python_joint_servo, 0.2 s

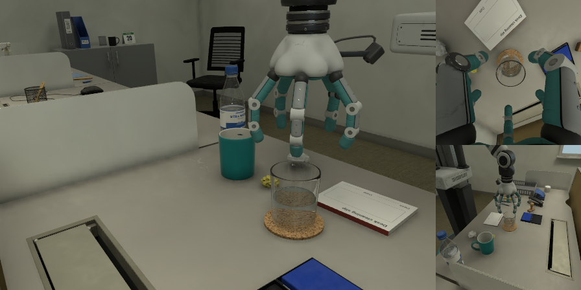R joints -88 40 96 0 44 -2, 83 573 160, 0 1 -100, 0 100 1, 118, tips 0 -67 147, 63 -20 147, 39 54 147, -39 54 147, -63 -20 147. Torso joints 712. Camera -278 986 339, 77 -54 -34, -58 -81 -4
arm.servo_j([-1.530, 0.699, 1.667, -0.001, 0.766, -0.040])
arm.gripper.move(0.118)
arm.move_thumb(0.000, -0.067, 0.147)
arm.move_index(0.063, -0.020, 0.147)
arm.move_middle(0.039, 0.054, 0.147)
arm.move_ring(-0.039, 0.054, 0.147)
arm.move_little(-0.063, -0.020, 0.147)
torso.move(0.712)

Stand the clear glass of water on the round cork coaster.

arm.servo_j([-1.530, 0.632, 1.736, -0.001, 0.766, -0.040])
arm.gripper.move(0.119)
arm.move_index(0.064, -0.020, 0.147)
arm.move_middle(0.039, 0.055, 0.147)
arm.move_ring(-0.040, 0.054, 0.147)
arm.move_little(-0.064, -0.020, 0.147)
